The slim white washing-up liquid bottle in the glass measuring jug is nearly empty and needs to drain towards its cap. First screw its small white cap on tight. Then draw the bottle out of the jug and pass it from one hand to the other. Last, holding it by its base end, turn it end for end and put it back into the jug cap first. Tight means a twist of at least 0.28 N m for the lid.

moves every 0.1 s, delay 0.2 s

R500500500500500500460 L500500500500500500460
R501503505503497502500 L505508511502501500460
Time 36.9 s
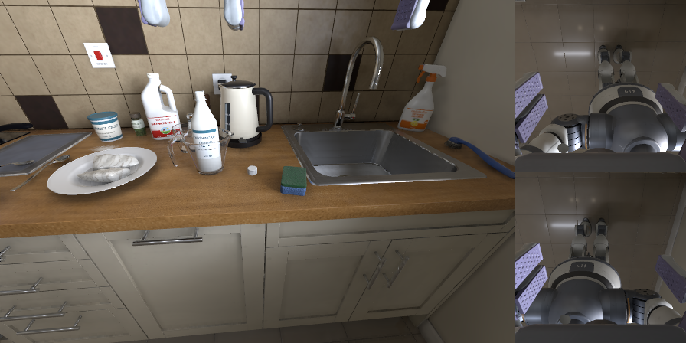C532 R511497297500600500600500508120e559473264 L465497290500600500600500508120e424473248

R504508512509494505500 L513520528506502500460
R507511518513491508500 L519531541508503500500
R507512520514490510500 L522534546510504499500
R507512520514490510500e538510500 L521533546511504499460
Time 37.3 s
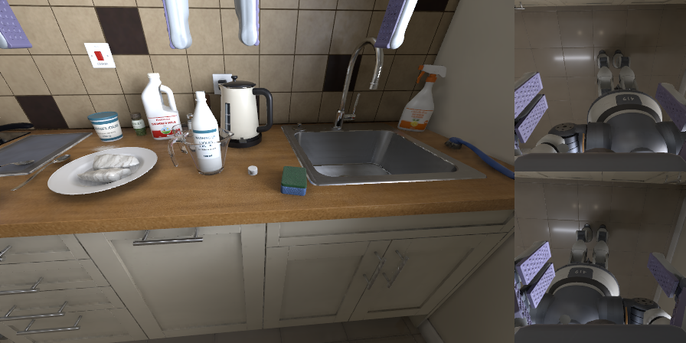C532 R512500302493599511598505517079e565474263 L470505301500600507600500505109e426474252

R506512519514490510500e539516507 L521533546511504499460
R507512519514489509500e539521510 L521533547511504499472
R507512520515489509500e537524512 L522534547510504499500
R506512520515490509500e535525510 L521534546510504499500
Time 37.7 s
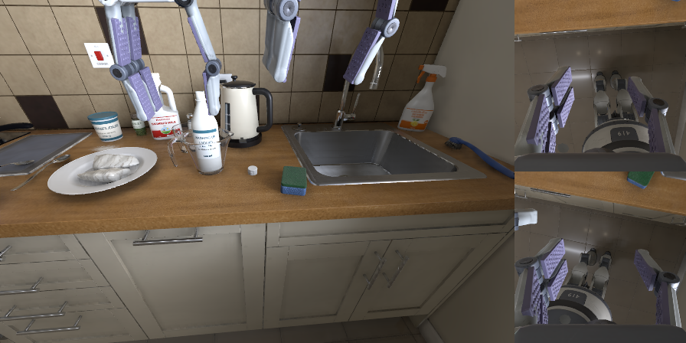C532 R514504309479594526594513530080e580479265 L477516316501598518600499500048e430477260

R506511519514490510500e534524504 L521533546511504499500e514513523
R506511519514490510500e532524501 L522533546511504499500e515516524
R507513520514490509500 L522534547511504499500e516518525
R507512520514490509500 L521533547511504499500
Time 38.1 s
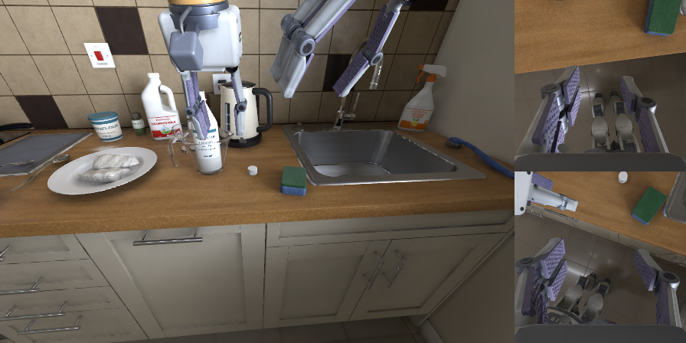C532 R516509317463584539587517546080e593489268 L485529334503595530600499495048e436483270

R506511518514489509500 L521532546511504499500
R506510517514489509500 L520532545511504499500
R506512518514490509500 L518536545510504499500
R507513520514490510500 L511538544508503499500
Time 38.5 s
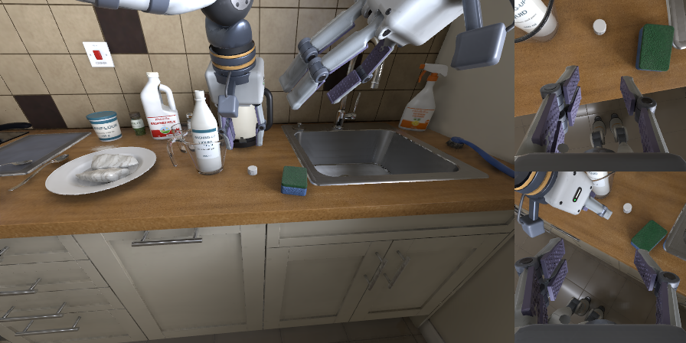C532 R519513323447570548577516561080e604499267 L493542351505591541599499489048e444490278

R507512519514490510500 L504540540507502499500
R507511518514490510500 L497538534505501500500e505531518
R506511518514490509500 L493534526
R506512518514490509500 L492523517
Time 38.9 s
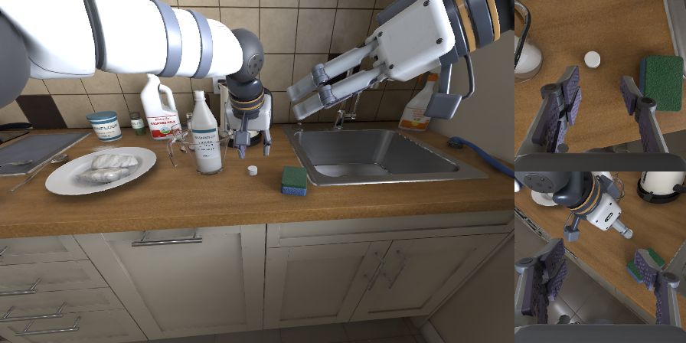C532 R521518332431550551565512575080e612512266 L495559368507587549599500486048e449502287

R506514519513490509500 L495513508
R507512519514490509500
R507511518515490509500 L500499501
R506509514512492507500
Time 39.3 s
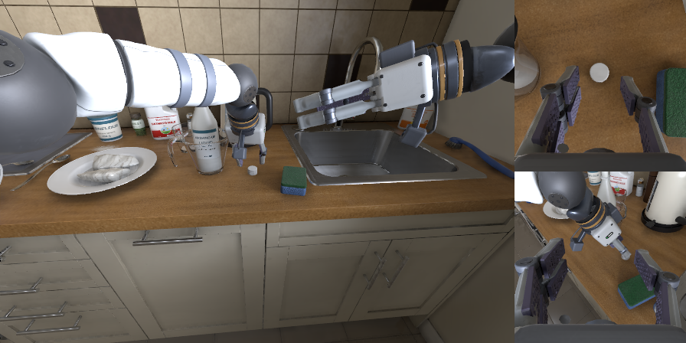C532 R523523338420535549554506584080e616522266 L493563372507587549599500486048e449507289

R504505508
hold
hold
hold
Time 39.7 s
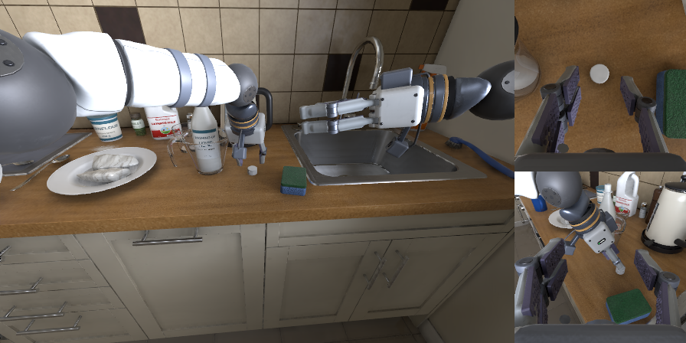C532 R525525342415524546548500588080e617528266 L493563372507587549599500486048e449507289

L501509504
L501516509
L501520511
L501518510
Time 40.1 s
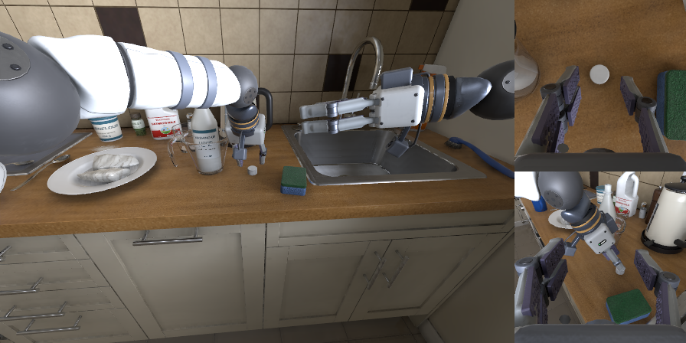C532 R525525342415524546548500588080e617528266 L494566373507587549599500486048e450510291

L501515508
L500513506
hold
L500503501
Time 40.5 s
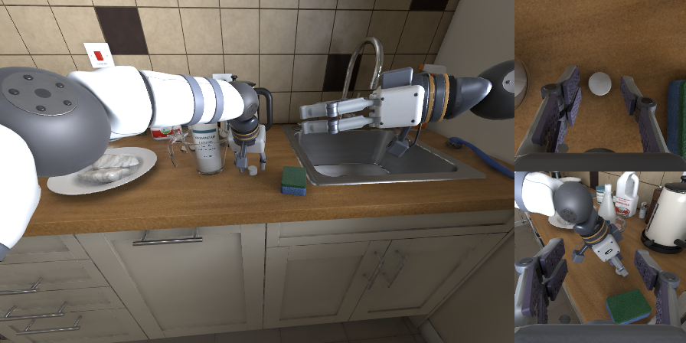C532 R525525342415525546548500588080e617528266 L494573377507587549599500486048e453515292

hold
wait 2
L500500500500500500460
L500500500500500500460
L500500500500500500460
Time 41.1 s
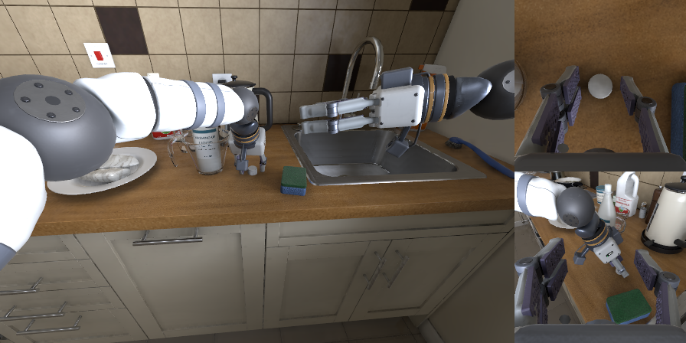C532 R525525342415525546548500588080e617528266 L494573377507587549599500486048e453515293

hold
hold
L501499500500500500460
hold
L500500500
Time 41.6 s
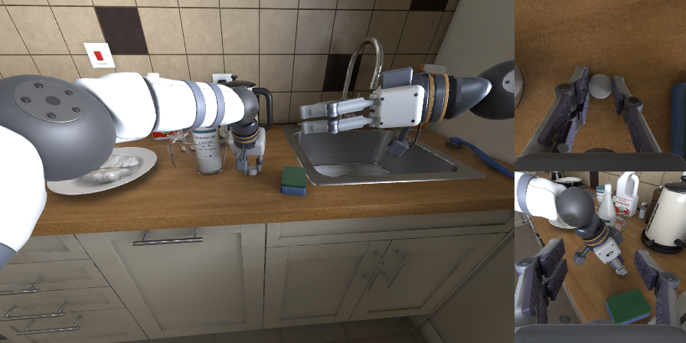C532 R525525342415525546548500588080e617528266 L494573377507587549599500486027e453515293

hold
hold
hold
L502485494501500500500
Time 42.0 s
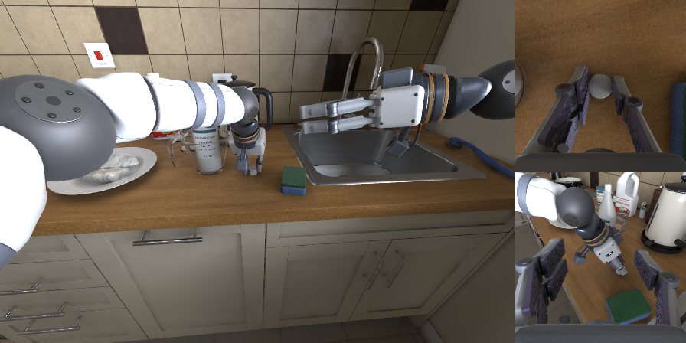C532 R525525342415525546548500588080e617528266 L494573377507587549599500486027e453515292

L502469487502499500500
L496455479504497500500
L488453473505494500500e479454477
L480454469507492501500
R497501502 L475455468508491501500
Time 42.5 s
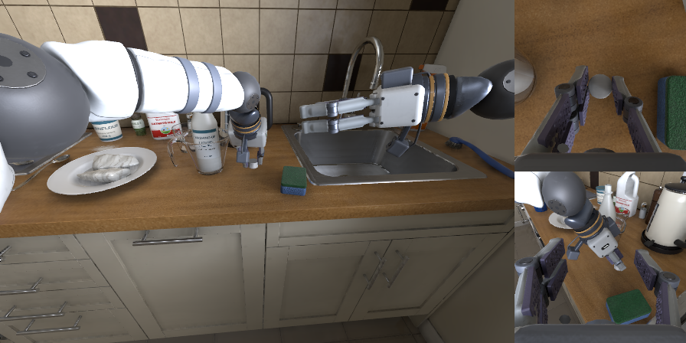C532 R525525342415524546548500588080e617528266 L492559370505584555599501490027e448501286

R483504512 L472456469509490501500
R467508523 L470456471510490501500
R457511530 L467455477510489501500e485469462
R455511531 L465452483511489501500e486475464
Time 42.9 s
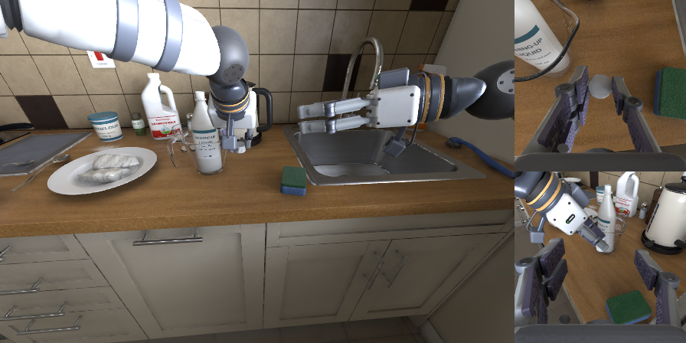C532 R521526345415524546547500588080e613526272 L484544360498577564600502501027e440483271

R456510531 L465450490511488501500e487482470
R456511531 L465450495511488502500e484489478
R456511531 L464450498512488502500e478496487
R455511531 L465452500512489501500e476501494
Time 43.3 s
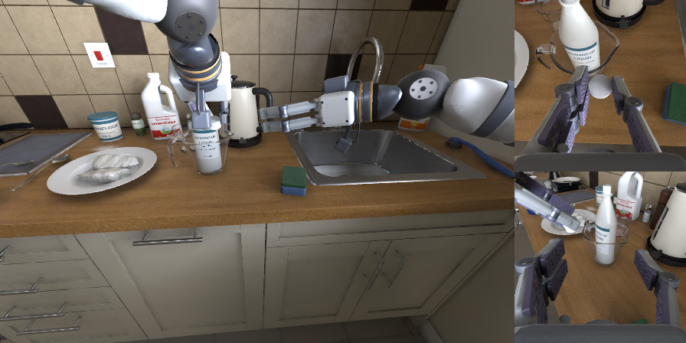C532 R504530356414525545547500588080e600523286 L471525353487566574599502515027e434475259

R455511531 L476468500508492501500e482503498
R457511530 Le493502500
R461510527 L498497501
R467509521 L500500501
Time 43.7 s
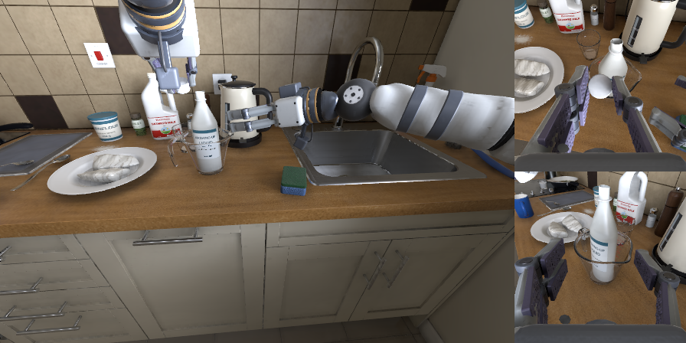C532 R484534370414525545547500588080e583525298 L460510352477557579596501527027e428476257

R480505512
R491501505
hold
hold
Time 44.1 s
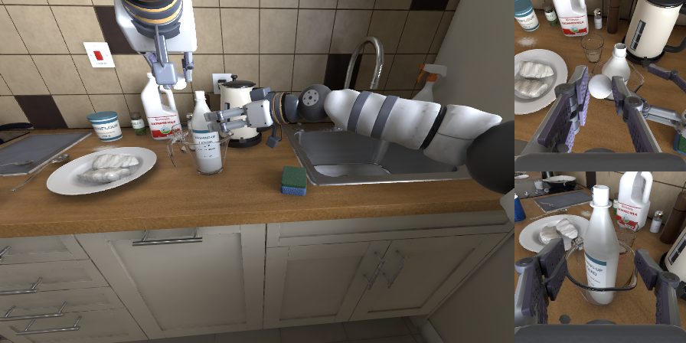C532 R475537375415525546547500588080e573527302 L460509352477556579596501528027e428476257

hold
R489506507
R477511513
R469515516
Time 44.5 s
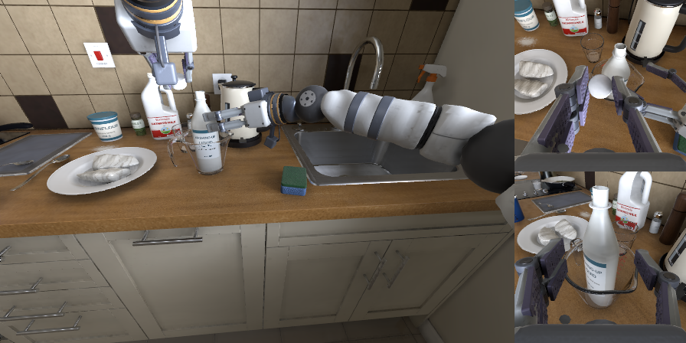C532 R473538377415525546547500588080e572527303 L460509352477556579596501528027e428476257

R471514516
R476511513501501501500
R482508510
R489505506
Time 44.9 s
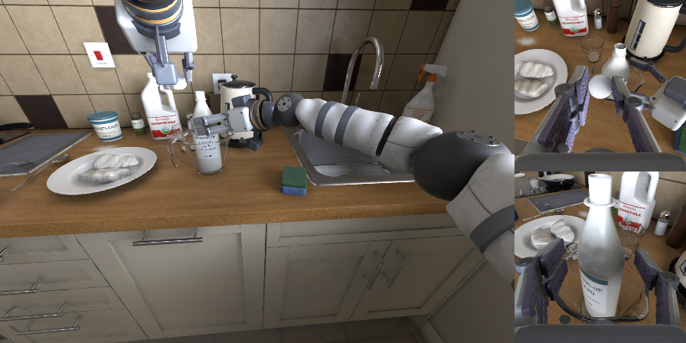C532 R463542382415524546547500588080e558533305 L460509352477556579596501528027e428476257

R495502503
hold
hold
R500501500500500500460
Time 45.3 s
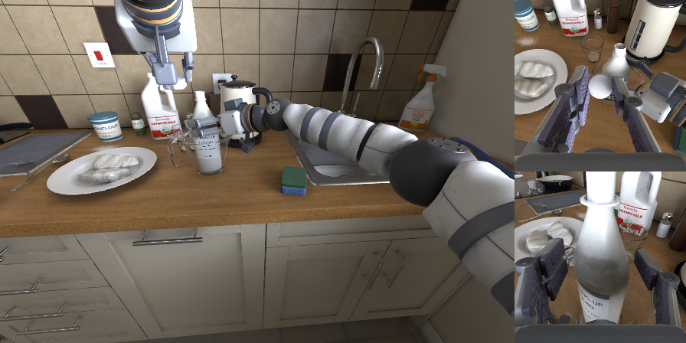C532 R461544383415524547548500588080e554534306 L460509352477556579596501528027e428476257

R500500500500500500460
R500500500500500500460
R500500500500500500460
R500500500500500500460
R500500500500500500490
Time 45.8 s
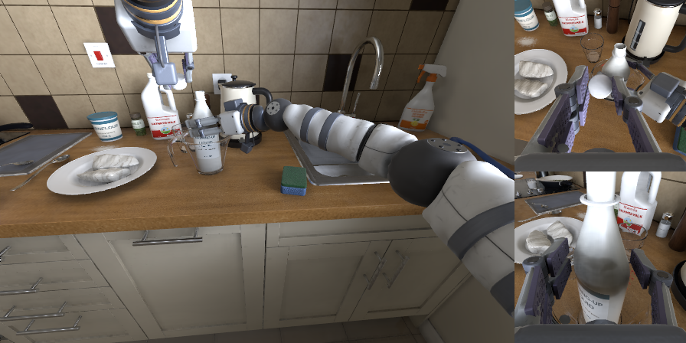C532 R461544383415524547548500588056e554535306 L460509352477556579596501528027e428476257

R500500500500500500490
R500500500500500500490
hold
hold
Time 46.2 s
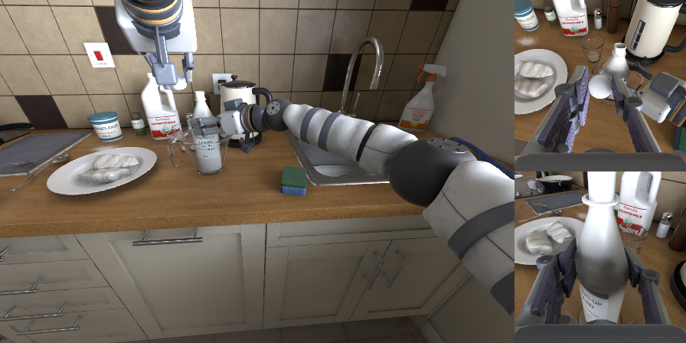C532 R461544383415524547548500588054e554535306 L460510352477556579596501528027e428476257

hold
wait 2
R500491497503500499500 L500501501
R499483493507500499500 L500502503e497503504
R499482489511500499500 L501502504e496505507
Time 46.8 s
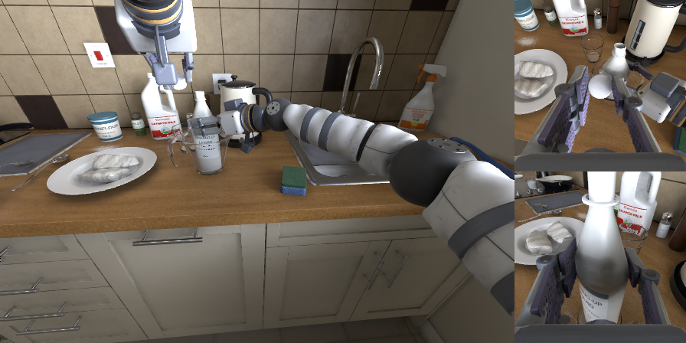C532 R461544383415524547548500588054e555534306 L460510352477556579596501528027e428476257

R499491487513500499500 L500502504e495506508
R498499487514500498500 L500503504
R498500487514500498500 L500502503
R498499485514499498500 L500501503
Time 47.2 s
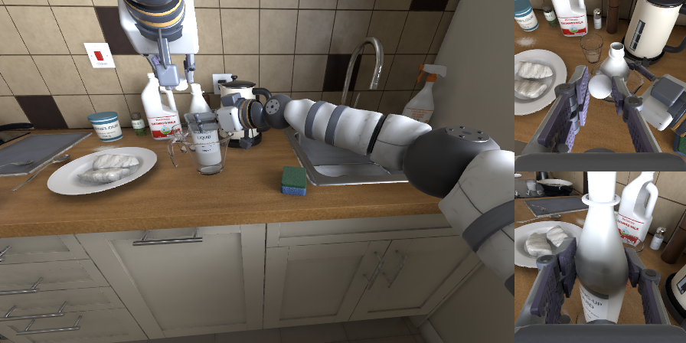C532 R460539378416517551548483586054e560529305 L460511354477557579596501528027e427478260

R499501485514499498500 L501502503
R498503486514499498500 L501503504499500499500
R498503488513500498500 L500503504
R499502492508500499500 L500502503
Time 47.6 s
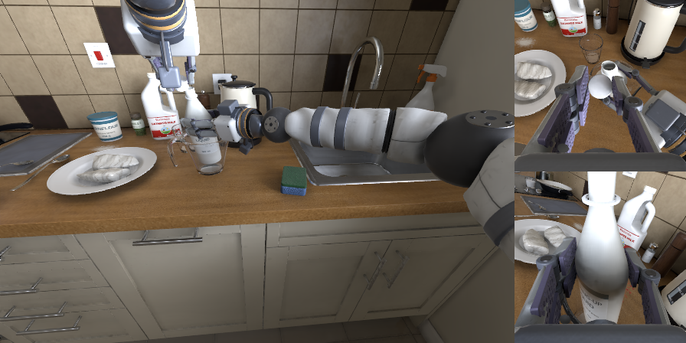C532 R460539374415510553547468582054e562523303 L460511355477557579596501528027e427478261

L500501503
L501501502
hold
hold
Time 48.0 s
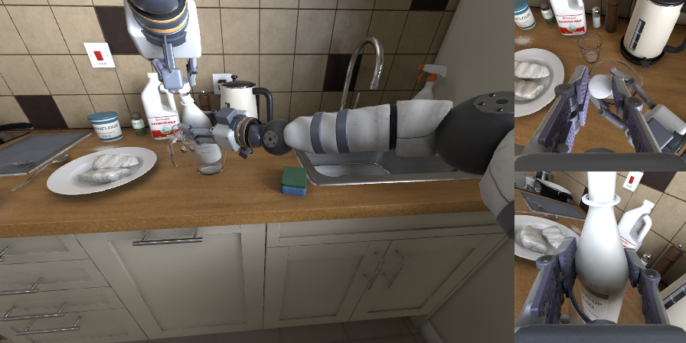C532 R459540371416505553547460579054e562520303 L460512356477557579596500528027e427479262

hold
R500500500501500500500 L500503503499502502500
L500507505498502503500
L500508505
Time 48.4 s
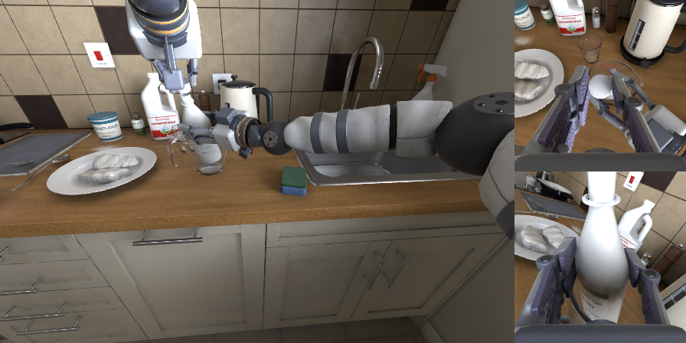C532 R459539371416505553547460579054e562521303 L461512356477557579596500528027e428479262

L500506504
L498503502
L496502500500501499500
L495501499501503495500
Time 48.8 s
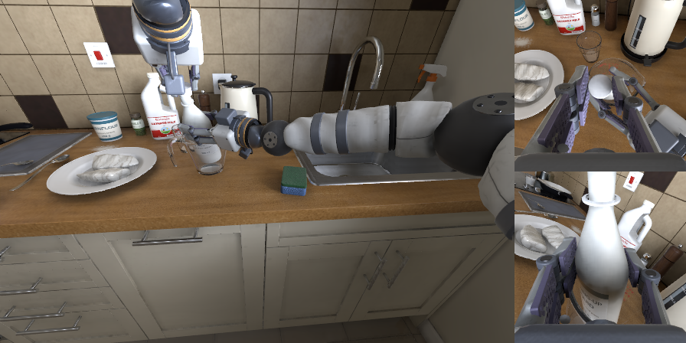C532 R459540371415505553547459578054e562521303 L460515358477558578597503526027e428480263

L495501500501504491500
L496501500501505489500
L497502501500505489500
L499503501500503493500
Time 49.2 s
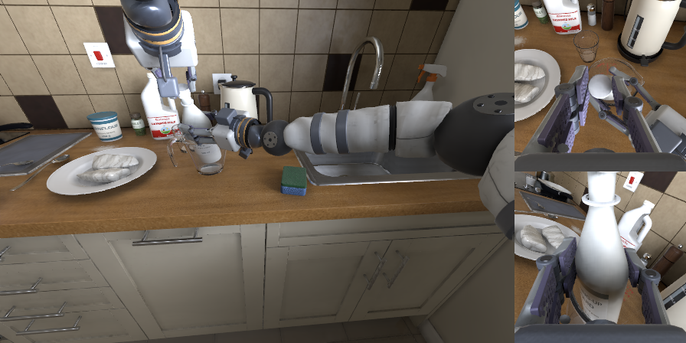C532 R459540371415505553547459578054e562520303 L459515358485559580597495522027e421481262

L501505502
L502506502
L502505502500501501500
L500503502501507503500e491506503
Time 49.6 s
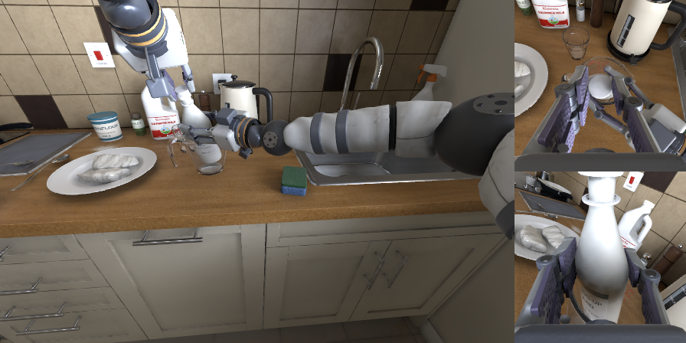C532 R459540371416505553547459578054e562521303 L458516359492559580597487518027e418482262

L499501501501514506500
L498500500501518508500
L499500500501519509500
L500500500501518509500
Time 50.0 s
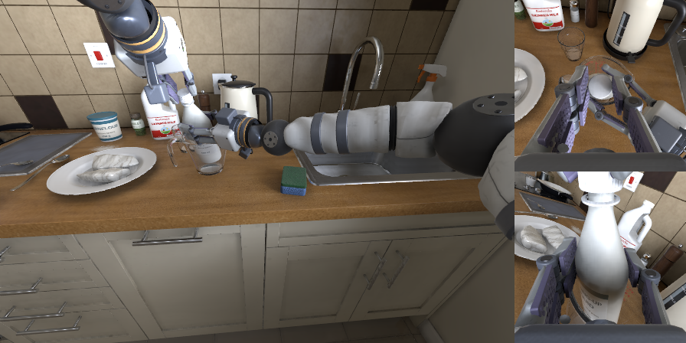C532 R459540371416505553547460579053e562520303 L458518359499558581599492507027e413485262

L500500500501518509500
L499500500501518509500
L499500500501517508500
L499499500501512505500
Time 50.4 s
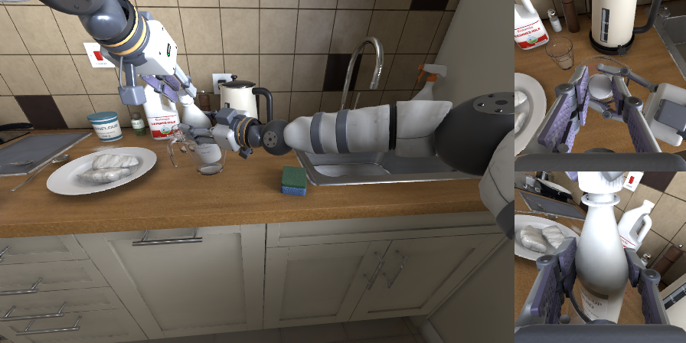C532 R459540371416505553547460578053e562520303 L458518359514558580598506479027e407488261

hold
L500500500
hold
hold
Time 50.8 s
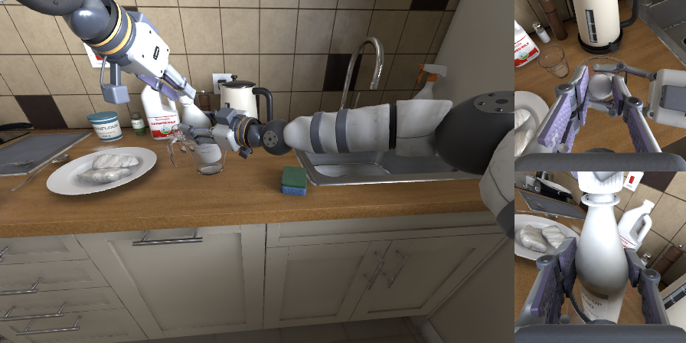C532 R459539371416505553547459578053e562520303 L458518359520558579594510468027e404490262

L500500500500500500518
hold
hold
hold
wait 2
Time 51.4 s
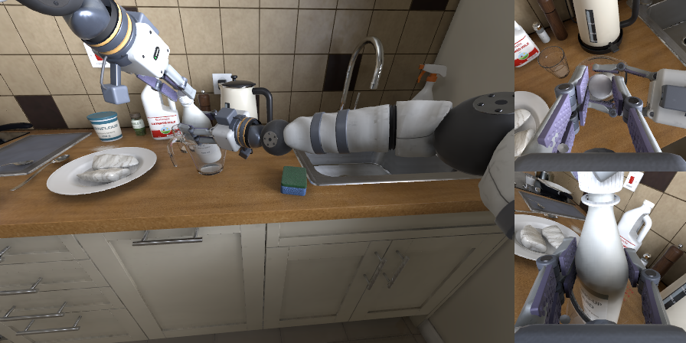C532 R459540371416505553547459578053e562521303 L458518359520558579594511469033e404490262

hold
hold
L500501501496500501500
L500502502490499503500
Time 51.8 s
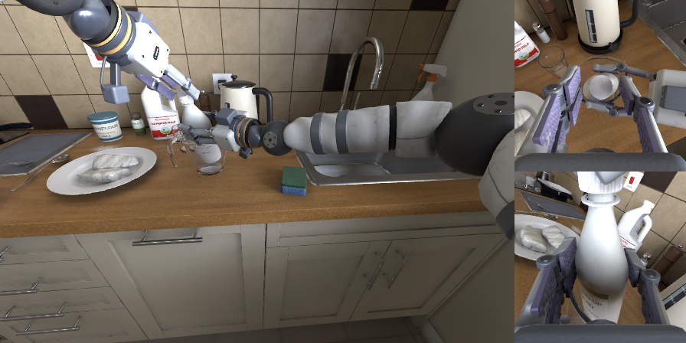C532 R459540371415505553547459578053e562521303 L458518359520558579594510468046e404490262

L501502503484499505500
L501503504482499506500
L501503503481499507500
L500504503482498507500
